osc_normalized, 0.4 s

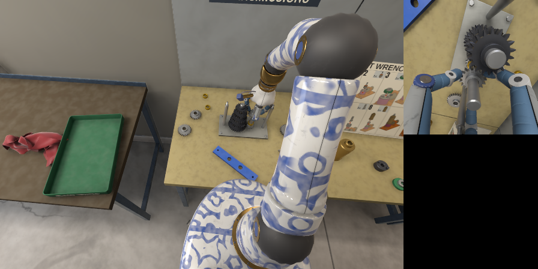R 510 1 808, -2 3 -100, 99 -16 -3, 39, tips 0 -25 146, 27 16 146, -22 14 146. Base. Camera 7 159 1453, 50 6 -86, 12 -99 0

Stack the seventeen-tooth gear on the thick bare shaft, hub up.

[0.000, 0.001, -0.122, 0.000, 0.000, 0.000, 0.66, 0.000, 0.000, 0.000, 0.000, 0.000, 0.000, 0.000, 0.000, 0.000, 0.000, 0.000, 0.000]
